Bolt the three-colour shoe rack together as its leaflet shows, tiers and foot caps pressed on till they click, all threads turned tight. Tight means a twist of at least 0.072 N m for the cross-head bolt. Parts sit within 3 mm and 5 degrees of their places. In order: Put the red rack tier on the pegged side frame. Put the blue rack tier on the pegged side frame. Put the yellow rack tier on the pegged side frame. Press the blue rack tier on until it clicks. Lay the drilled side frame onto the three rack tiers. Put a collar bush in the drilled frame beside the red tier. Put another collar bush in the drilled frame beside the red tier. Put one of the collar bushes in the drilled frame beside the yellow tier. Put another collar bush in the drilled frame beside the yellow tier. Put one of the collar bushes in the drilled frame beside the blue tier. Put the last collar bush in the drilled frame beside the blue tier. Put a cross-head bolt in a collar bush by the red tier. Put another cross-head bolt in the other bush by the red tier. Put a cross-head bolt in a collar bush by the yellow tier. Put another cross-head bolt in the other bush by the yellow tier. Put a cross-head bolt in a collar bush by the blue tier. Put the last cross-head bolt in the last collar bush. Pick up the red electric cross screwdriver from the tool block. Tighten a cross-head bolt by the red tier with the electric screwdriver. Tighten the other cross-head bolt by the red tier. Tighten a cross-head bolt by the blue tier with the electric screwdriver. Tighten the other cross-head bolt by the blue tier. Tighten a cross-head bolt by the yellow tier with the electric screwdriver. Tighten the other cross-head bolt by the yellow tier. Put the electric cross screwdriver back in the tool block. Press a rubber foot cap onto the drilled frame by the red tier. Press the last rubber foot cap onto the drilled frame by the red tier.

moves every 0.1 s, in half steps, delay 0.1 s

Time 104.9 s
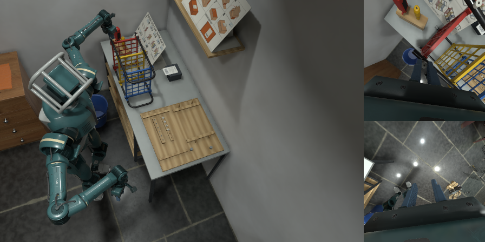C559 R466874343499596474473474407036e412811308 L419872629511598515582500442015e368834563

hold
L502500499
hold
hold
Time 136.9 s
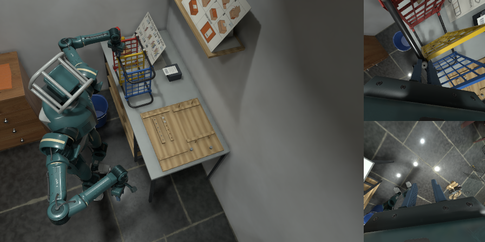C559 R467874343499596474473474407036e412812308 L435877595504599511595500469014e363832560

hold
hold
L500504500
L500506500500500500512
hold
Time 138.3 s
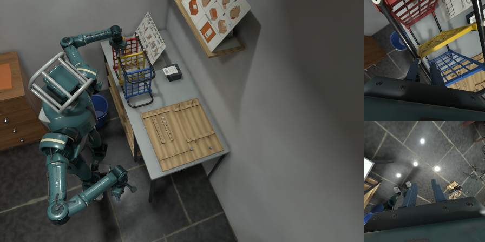C559 R467874343499596474473474407036e412811308 L443871593509599507594494466029e370832564

L613490479489516480500e567502530
L614490476489516480500e573500528
L614488474489516480500
L614490474489516480500
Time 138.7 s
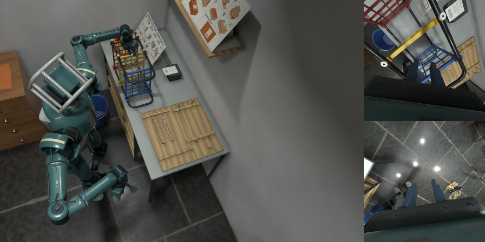C559 R467874343499596474473474407036e412812308 L467868589523597497587478456029e385831570

L613490472491516480500
L611492471494516481500
L610498469494514483500
L607508468496514487500
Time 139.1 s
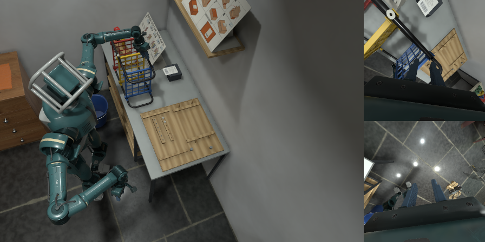C559 R467874343499596474473474407036e412812308 L491867583535593488578464448029e401828573

L604520465495516491500
L598532460498516494500
L588546453500514500500
L576558449501514504500
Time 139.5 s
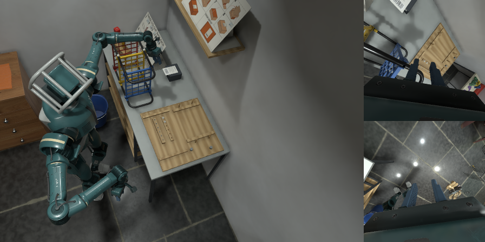C559 R467874343499596474473474407036e412812308 L512872575538591481570459441029e419823573

L564570447500512506500
L555576445503512508500
Re500500500 L548580443503510509500e577498472
L541582440505510509500e576502468
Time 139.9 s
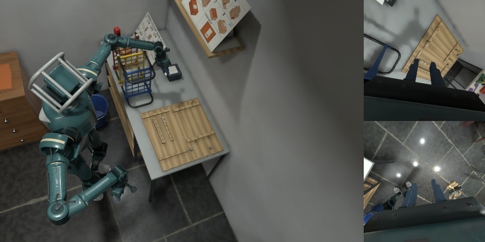C559 R467874343499596474473474407036e412812308 L525886563531593479566463435029e436823568

L536580437506508511500e572508463
L528582433508508510500
L525578430510508509500
L520578428510506509500
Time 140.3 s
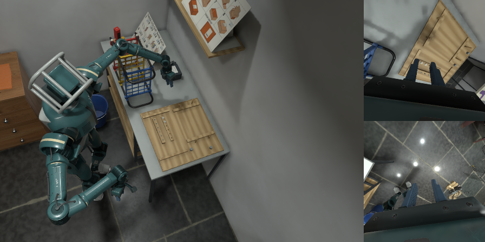C559 R467874343499596474473474407036e412812308 L533904549522596481564471429029e451826560

L513576426512504511500
L506576424514504510500
L498576425517504507500e552514449
L491576425517504507500e549514445
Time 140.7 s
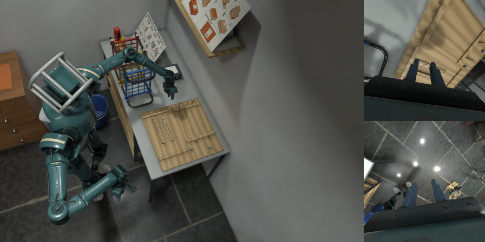C559 R467874343499596474473474407036e412812308 L535918535515598488564481425029e459830552

L486574427518504504500e542522448
L482578428518506502500
L479578431517506501500e531542447
L479576437516506499500e521544451
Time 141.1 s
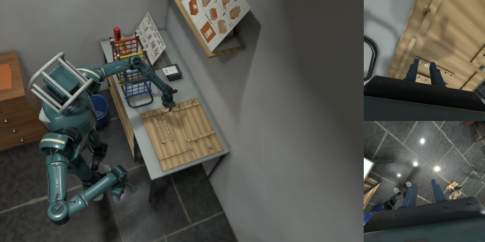C559 R467874343499596474473474407036e412812308 L532934520511599500561493421029e469834541

L483566455512506498500e517540456
L491552473
L497528491
L499510496500500500500
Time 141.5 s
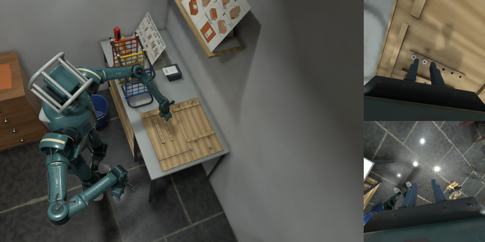C559 R467874343499596474473474407036e412812308 L528948510512599508559500419029e472843531

L500500500
hold
L500502500
L499518498
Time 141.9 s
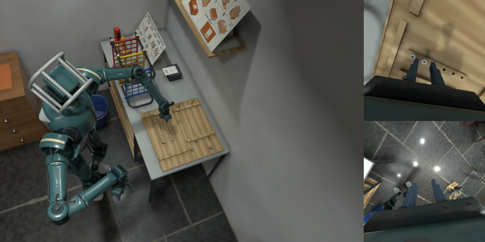C559 R467874343499596474473474407036e412812308 L528950509512599509559500419029e472844531

L499536496
L499538496
L499530498
L500516500
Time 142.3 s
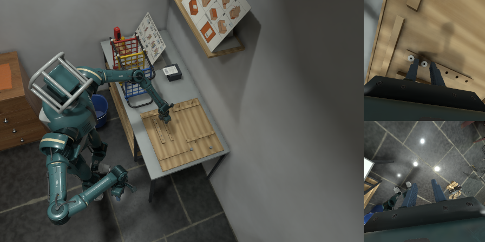C559 R467874343499596474473474407036e412812308 L528957509512599508558500419029e472849527

hold
hold
L500500500502500499471
hold
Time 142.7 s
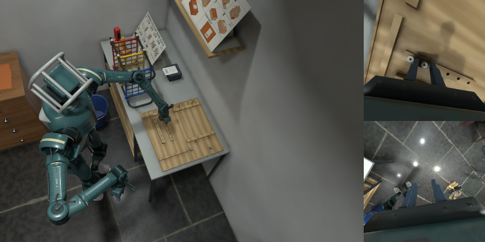C559 R467874343499596474473474407036e412812308 L528957509512599509559500419024e472850527

hold
hold
L500496500
L499476498
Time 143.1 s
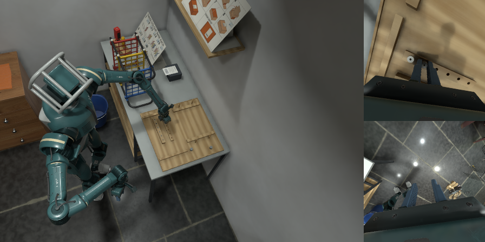C559 R467874343499596474473474407036e412812308 L528957509512599509559500419015e472850527

L501452502
L498430513e500444538
L499416528501500502500e493436547
L499408547501502504500e483434554
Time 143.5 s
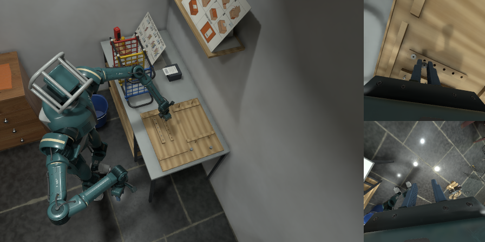C559 R467874343499596474473474407036e412812308 L528946511513599509558500419015e472843532

L498406558502502506500
L500406561502502506500
L502406561504502505500
L500406561503502503500
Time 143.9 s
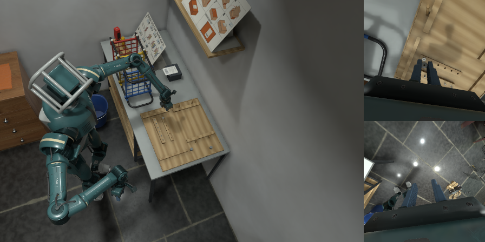C559 R467874343499596474473474407036e412812308 L528926522510599511557503418015e467830543

Re500500500 L499406559503502503500e465454539
L496406563e462458538
L492408564504500501500e458462538
L486412566503500501500e452472539
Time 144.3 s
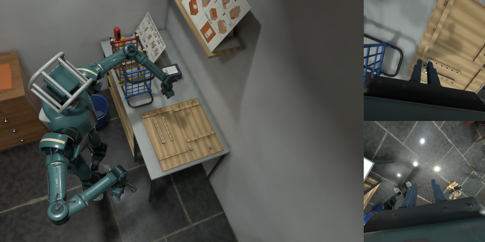C559 R467874343499596474473474407036e412812308 L528906536509599512556505417015e460821552

L479416570e450480538
L476420573500502500500e443480538
L469426576501502497500
L463428578501500496500
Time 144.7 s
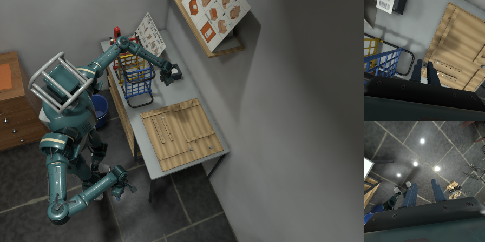C559 R467874343499596474473474407036e412812308 L522886553510599513555506417015e445815563

L457434578499500496500
L447440575499500496500
L437446570499500496500
L426452563497500497500
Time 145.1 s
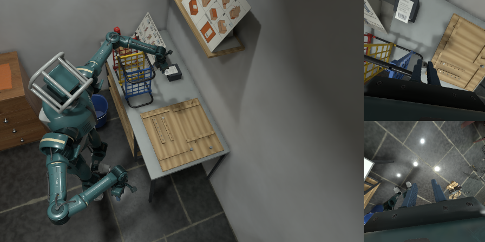C559 R467874343499596474473474407036e412812308 L511873568513598512555503417015e429819570

L421460554496500499500
L429480541494500502500
L446502527
L471522514499500503500
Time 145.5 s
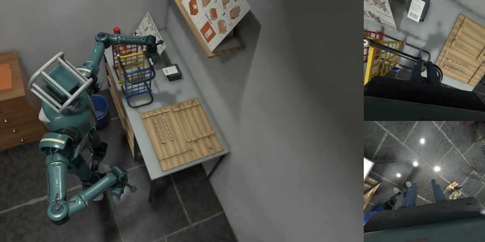C559 R466874343499596474473474407036e412812308 L498868577514599508555500416015e417824573

L487532506
L498524501
L500510500
hold
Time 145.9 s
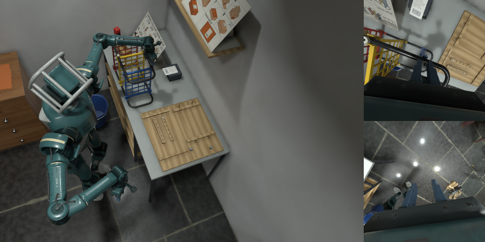C559 R467874343499596474473474407036e412812308 L495873578513599508555500416015e413827573

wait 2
L501502502
L499508503e499508498
L498514501
L499514498
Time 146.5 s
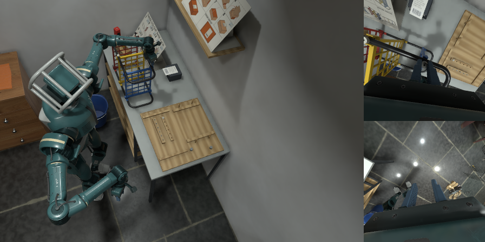C559 R467874343499596474473474407036e412812308 L495874579513599509555500417015e413827573

L499514498
L500514500
L500512500
L500508500
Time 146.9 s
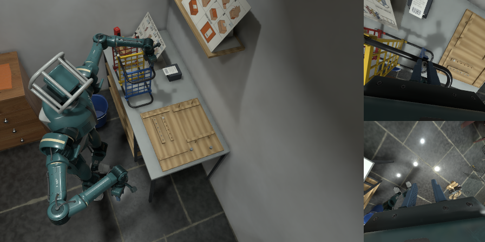C559 R467874343499596474473474407036e412812308 L495877579513599509555500417015e412828573

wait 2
L501506502
L503506501
hold
L503506503
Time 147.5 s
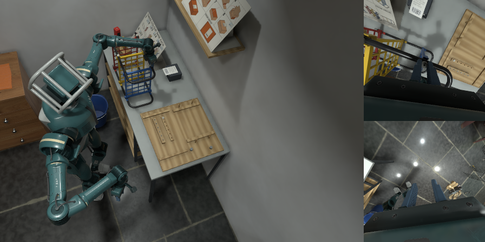C559 R466874343499596474473474407036e412812308 L495877579513599509555500417015e413828573

hold
hold
hold
L500502500
L500506500500500500512
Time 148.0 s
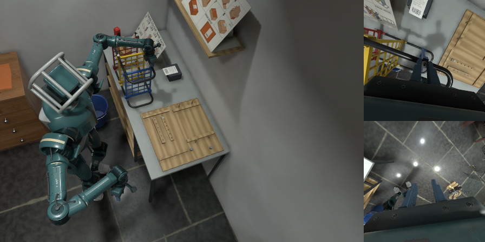C559 R467874343499596474473474407036e412812308 L496877579513599509555500417015e413827573

hold
hold
hold
L500496500
